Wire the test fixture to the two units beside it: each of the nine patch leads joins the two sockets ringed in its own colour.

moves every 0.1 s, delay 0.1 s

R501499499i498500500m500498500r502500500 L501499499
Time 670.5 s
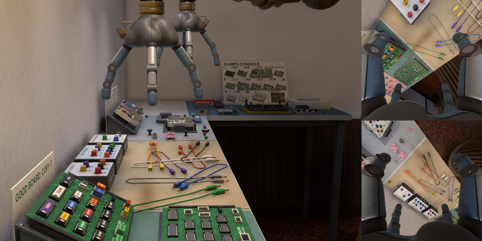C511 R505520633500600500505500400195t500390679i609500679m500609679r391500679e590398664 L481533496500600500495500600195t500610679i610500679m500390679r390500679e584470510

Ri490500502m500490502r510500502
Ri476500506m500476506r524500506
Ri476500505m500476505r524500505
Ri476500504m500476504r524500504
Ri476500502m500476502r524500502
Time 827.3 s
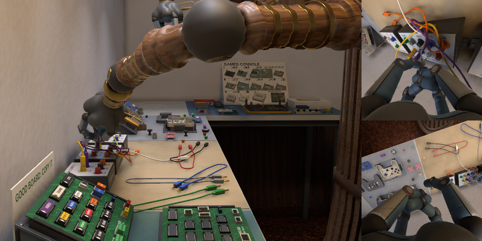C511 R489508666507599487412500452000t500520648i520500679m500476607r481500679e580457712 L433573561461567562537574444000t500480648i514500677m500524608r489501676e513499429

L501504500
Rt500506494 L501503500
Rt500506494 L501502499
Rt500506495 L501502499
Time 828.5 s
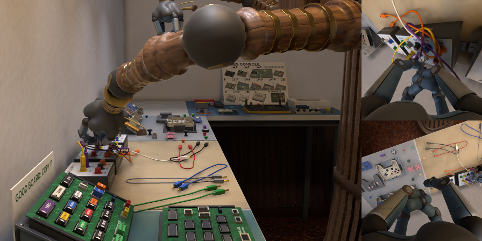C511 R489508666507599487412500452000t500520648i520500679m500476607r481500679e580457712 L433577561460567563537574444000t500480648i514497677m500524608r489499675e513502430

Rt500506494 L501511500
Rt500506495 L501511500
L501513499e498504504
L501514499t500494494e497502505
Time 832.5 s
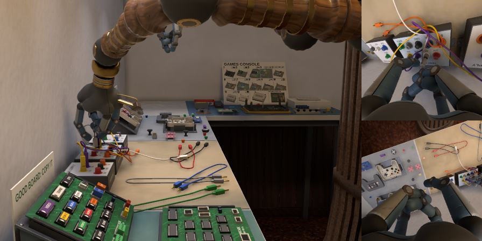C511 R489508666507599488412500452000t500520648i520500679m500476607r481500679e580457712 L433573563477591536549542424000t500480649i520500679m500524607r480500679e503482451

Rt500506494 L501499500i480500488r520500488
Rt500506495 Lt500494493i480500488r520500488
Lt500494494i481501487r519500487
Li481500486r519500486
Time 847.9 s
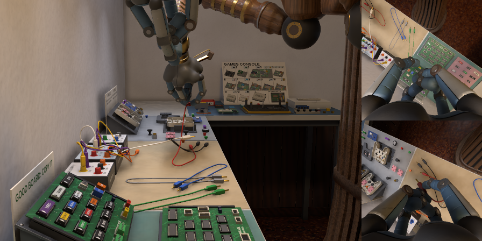C511 R507550605518586547467550420000t500520648i515500676m500476608r488500676e516451668 L495509451521593530597485480000t500480650i520500679m500524607r480500679e575456387

R508468484490513504500e511508520
R508470485491513505500 Lt500494491
R508471485491513505500
R508471485491512505500e510503514
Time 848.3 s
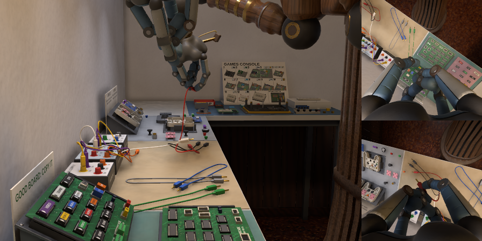C511 R510536597518594530449535422000t500520648i515500676m500476607r488500676e523450675 L494508451521593530597485480000t500480649i520500679m500524608r480500679e574456387

R508472485491512506500e506512515 Lt500494493
R508473485491513506500
R508474485492513506500 Lt500494494
R508474485492512507500e507500507 Lt500494494
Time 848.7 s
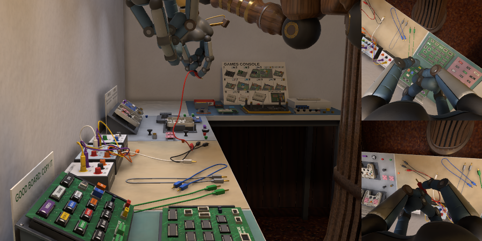C511 R513524589513598515432520430000t500520648i515500676m500475607r488500676e527449680 L494508451521593530597485480000t500480649i520500679m500524607r480500679e574456387

R509474485492512507500e502509507 Lt500494495
R509474486493512507500e503502504 Lt500494494
R508475485494512508500e498503501
R509475485494513509500e498501499 Lt500494491
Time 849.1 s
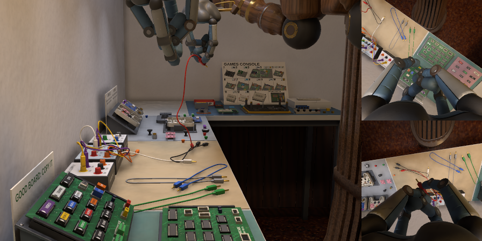C511 R516512581503600503418504443000t500520648i515500676m500476607r488500676e529450682 L494508451521593530597485480000t500480650i520500679m500524608r480500679e574456387

R509475485494513509500e499496496
R508476485495512508500e495497493
R508476485495512508500e497490490 Lt500494493
R509476484495512509500e495488487
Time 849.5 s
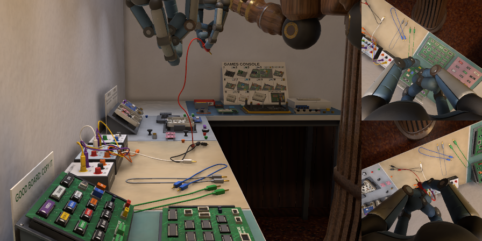C511 R519502574489599496409488460000t500520648i515500676m500476607r488500676e528446679 L495508451521593530597485480000t500480648i520500679m500524607r480500679e574456387

R509476484496512510500e492489483 Lt500494494
R509477485497511510500e489490479 Lt500494494
R508479486498511509500e488489478 Lt500494495
R507482488498510507500 Lt500494494
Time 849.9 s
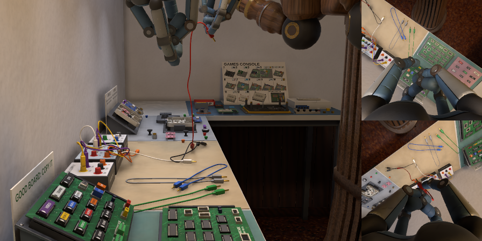C511 R522491567473596494407472478000t500520648i515500676m500476607r488500676e524441670 L495508451521593530597485480000t500480650i520500679m500524607r480500679e574456387

R505486491498507505500
R504493496499503503500e497496492 Lt500494491
R502498501e492506495
Re494506498
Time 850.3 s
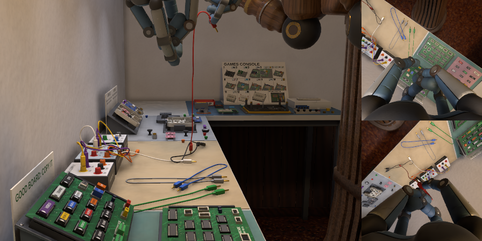C511 R523486563466594495407466487000t500520648i515500676m500476607r488500676e524437666 L495508451521593530597485480000t500480649i520500679m500524608r480500679e574456387

Lt500494493
hold
Lt500494494
R502499501 Lt500494494
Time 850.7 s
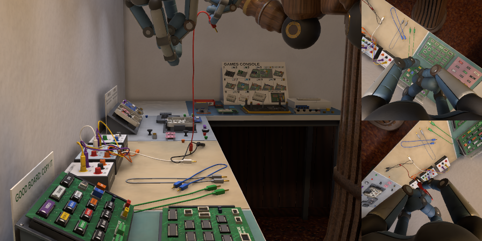C511 R522486563466594495407466487000t500520648i515500676m500475607r488500676e523437666 L494509451521593530597485480000t500480649i520500679m500524607r480500679e574456387

Lt500494495
Lt500494494
R501499502
Lt500494491
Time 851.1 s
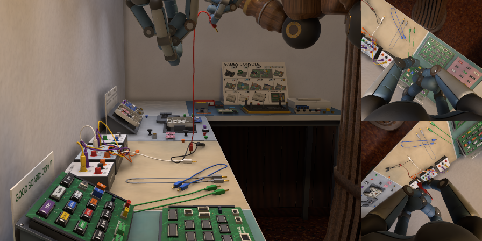C511 R523486563466594495407466486000t500520648i515500676m500476607r488500676e523437666 L494508451521593530597485480000t500480650i520500679m500524608r480500679e574456387

R502499501
hold
R501498501 Lt500494493
R497490503500500502500
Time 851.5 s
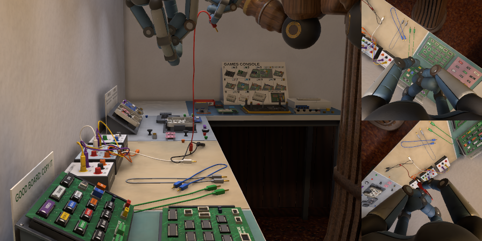C511 R523486563466594495407466487000t500520648i515500676m500476607r488500676e523437666 L495508451521593530597485480000t500480648i520500679m500524607r480500679e574456387

R493481504499500503500 Lt500494494
R491474504499501504500 Lt500494494
R489471505499501504500 Lt500494495
R489472505500500504500 Lt500494494
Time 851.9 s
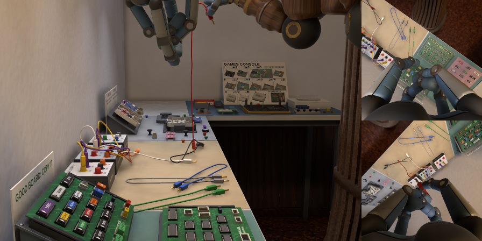C511 R519477564462592495409462488000t500520648i514500676m500476607r488500676e526435667 L494508451521593530597485480000t500480650i520500679m500524607r480500679e574456387

R491476504500500504500
R495485503 Lt500494491
R499494502
R500498502500500501500
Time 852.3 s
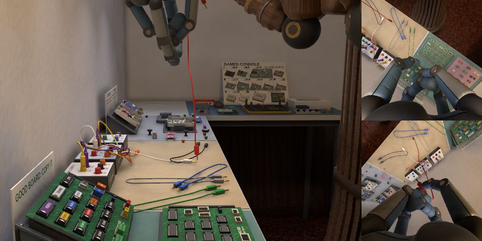C511 R515469565459591494410458488000t500520648i515500676m500476607r488500676e527433667 L495508451521593530597485480000t500480649i520500679m500524608r480500679e574456387

Lt500494493
hold
Lt500494494
Lt500494494
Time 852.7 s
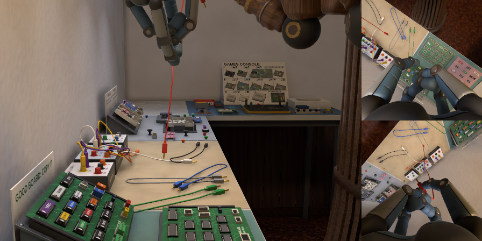C511 R515468565458591494410458488000t500520648i515500676m500475607r488500676e527433668 L494508451521593530597485480000t500480649i520500679m500524607r480500679e574456387

Lt500494495
Lt500494494
hold
Lt500494491
